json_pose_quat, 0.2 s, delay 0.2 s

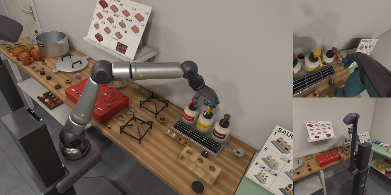R 547 -402 289, 0 0 -100, 62 -79 0, 60, tips 15 9 124, 23 84 125, 6 84 125, -10 40 66, -21 39 60. Base. Camera -203 -621 942, 60 46 -65, 64 -77 5
{"arm": {"position": [0.547, -0.402, 0.289], "rotation": [0.000, 0.945, 0.327, -0.002], "gripper": 0.060, "thumb": [0.015, 0.009, 0.124], "index": [0.023, 0.084, 0.125], "middle": [0.006, 0.084, 0.125], "ring": [-0.010, 0.040, 0.066], "little": [-0.021, 0.039, 0.060]}, "base": [0.000, 0.000, 0.000]}

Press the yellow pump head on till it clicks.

{"done": true}
